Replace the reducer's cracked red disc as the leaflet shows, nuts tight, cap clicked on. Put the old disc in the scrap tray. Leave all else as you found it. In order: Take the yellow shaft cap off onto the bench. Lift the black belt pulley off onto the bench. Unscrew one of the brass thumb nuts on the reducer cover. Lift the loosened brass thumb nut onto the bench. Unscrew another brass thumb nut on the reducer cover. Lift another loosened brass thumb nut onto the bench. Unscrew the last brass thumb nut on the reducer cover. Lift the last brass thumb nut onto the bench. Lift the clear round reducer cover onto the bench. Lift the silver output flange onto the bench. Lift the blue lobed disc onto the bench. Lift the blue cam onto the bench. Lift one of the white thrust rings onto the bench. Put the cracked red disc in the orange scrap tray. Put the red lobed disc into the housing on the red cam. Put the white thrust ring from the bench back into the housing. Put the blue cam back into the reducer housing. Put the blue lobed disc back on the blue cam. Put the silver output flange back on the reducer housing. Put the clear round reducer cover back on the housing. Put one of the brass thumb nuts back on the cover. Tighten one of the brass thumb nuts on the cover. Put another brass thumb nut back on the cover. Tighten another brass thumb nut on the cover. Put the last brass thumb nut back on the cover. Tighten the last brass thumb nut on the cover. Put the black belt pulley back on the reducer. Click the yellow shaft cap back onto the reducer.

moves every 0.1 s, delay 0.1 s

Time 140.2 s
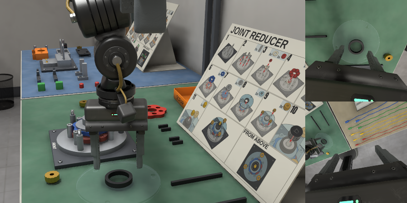C521 R496512326500600500516500401110e443443294 L483590405500600500400500494069e455495453

L493456517500499500486e494467523
L486468530e493474535
L481480541
L478492547
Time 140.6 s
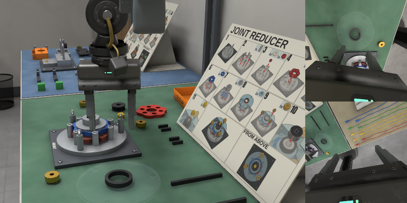C521 R496512326500600500516500401110e443443293 L478574414501600500400501493056e452481462

L477497550
L476501551
L477502549e485496548
L479508544e486500541
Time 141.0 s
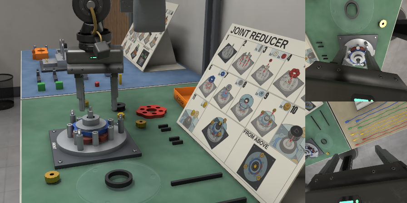C521 R496512326500600500516500401110e443443294 L469573434501600500400501493055e448479484

L483515535
L489525523
L495530511
L499527504
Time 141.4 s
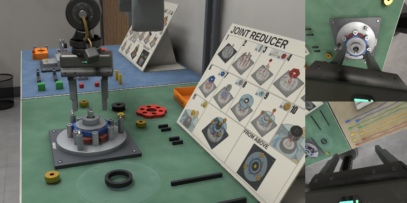C521 R496512326500600500516500401110e443443293 L463580447500600500400500493055e444482498

L500517500
L500507499
L499502500
hold
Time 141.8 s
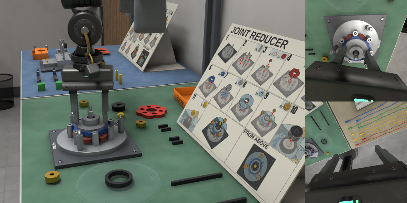C521 R496512326500600500516500401110e443443293 L463587447500600500400500493055e445488498

L500500500500500500460
L500500500500500500460
L500500500500500500460
L500500500500500500460
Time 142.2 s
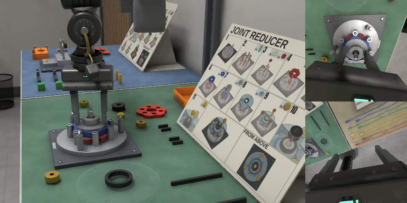C521 R496512326500600500516500401110e443443293 L463587447500600500400500493044e445488498

L500500500500500500462
hold
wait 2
L500493500
L500486500
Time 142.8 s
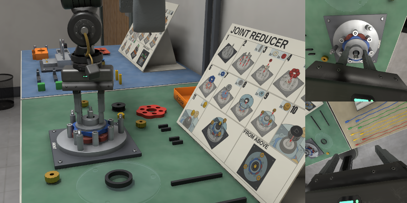C521 R496512326500600500516500401110e443443293 L463587447500600500400500493038e445488498

L500476500
L499469500e492475501
L499464500
L502463499
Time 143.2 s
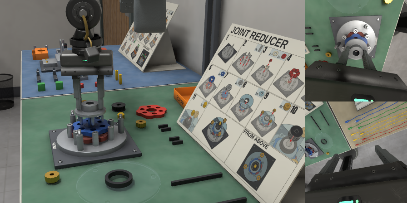C521 R496512326500600500516500401110e443443294 L463576448500600500400500493038e443482499

L510470497
L521480494
L536490490
L548496486
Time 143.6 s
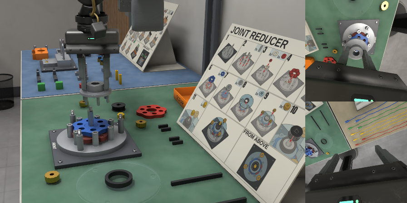C521 R496512326500600500516500401110e443443294 L469566446500600500400500493038e441473497

L552500484e516503462
L553501484e516505458
L553504484e516510454
L550511485e515518453
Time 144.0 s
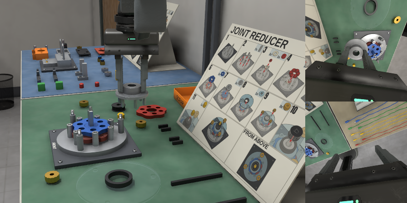C521 R496512326500600500516500401110e443443293 L488565440499600500400499493038e447475482

L541522489e514525459
L528534493e512531470
L514542497e509531484
L505545499
